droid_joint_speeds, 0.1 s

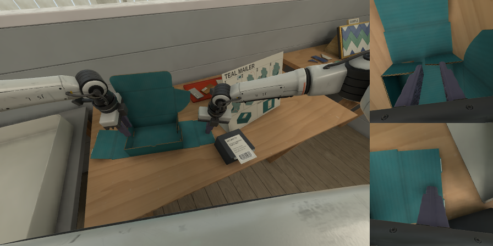R joints 93 36 -118 99 -99 60 -100, 481 -177 817, 13 0 -99, -22 -97 -3, 0. L joints 95 41 -108 99 -94 71 -30, 495 198 882, 11 0 -99, 99 2 11, 35. Torso joints 378. Base. Head -8 52. Camera 141 -12 1340, 61 -8 -79, -14 -99 0

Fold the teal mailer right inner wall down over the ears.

[-0.11, 0.20, -0.01, -0.09, -0.07, 0.02, -0.21, 1.00, -0.10, -0.03, -0.04, -0.05, -0.08, -0.10, 0.01, 0.72, 0.055, 0.000, 0.000, 0.00, 0.00, 0.00]
